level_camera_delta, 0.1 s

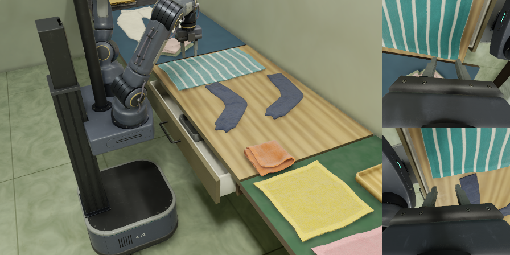R -34 723 1572, 0 100 0, 95 0 32, 45. L -122 723 1774, 0 100 0, -88 0 -48, 45. Base. Camera 1032, -2 59 81, 100 4 0

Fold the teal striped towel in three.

R490517499501499499496 L490516498501502499496
